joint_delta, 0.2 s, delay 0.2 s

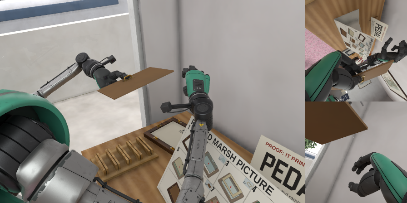R joints 17 50 -11 98 -40 16 107, 599 -266 356, 73 54 -43, 46 8 88, 28, tips 15 25 124, 24 68 125, 6 68 125, -10 41 66, -21 39 60. L joints 51 13 -36 79 106 -79 121, 473 -112 394, -23 -90 37, 11 36 93, 0, tips 14 -38 124, 24 -50 124, 4 -52 124, -10 -43 56, -22 -42 51. Torso joints 385. Base. Camera -153 -583 714, 76 46 -46, 48 -87 -8

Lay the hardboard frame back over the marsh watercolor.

R514492651395618846498500t500500500i500500500m500500500r500500500l501500499 L499500500501501500500500t508473488i495515492m501511494r500500500l500500500 B500500500
